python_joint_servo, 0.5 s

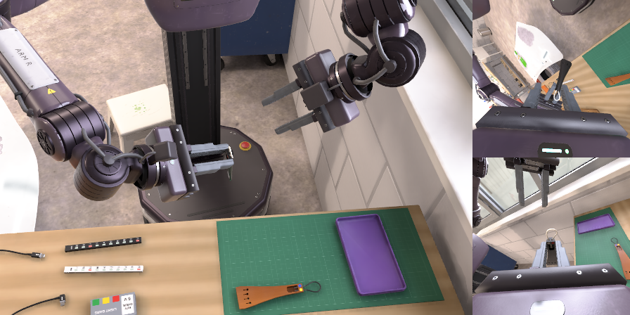R joints 102 46 -114 77 -13 69 -86, 572 -90 239, -19 92 -34, 91 4 -40, 17. L joints 119 10 -120 51 -69 81 81, 562 4 306, -35 -62 -70, 76 25 -60, 40. Torso joints 663. Camera 1047 -225 836, -60 20 -77, 29 96 3
right.servo_j([1.785, 0.798, -1.984, 1.350, -0.234, 1.210, -1.492])
right.gripper.move(0.017)
left.servo_j([2.069, 0.177, -2.093, 0.897, -1.206, 1.422, 1.415])
left.gripper.move(0.040)
torso.move(0.663)

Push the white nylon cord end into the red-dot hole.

right.servo_j([1.817, 0.732, -2.025, 1.272, -0.496, 1.175, -1.163])
right.gripper.move(0.000)
left.servo_j([2.137, 0.263, -2.143, 0.989, -1.230, 1.457, 1.371])
